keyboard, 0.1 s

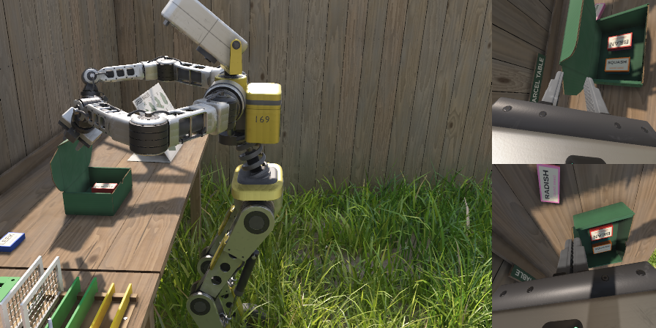R -572 510 1676, 0 95 -30, 100 -2 -7, 2. L -517 438 1350, -50 63 60, 75 66 -7, 36. Base. Camera 1483, 1 35 94, 100 -2 0

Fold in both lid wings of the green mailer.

R> x2 L> a10 f5 s8 k3 q2 l7
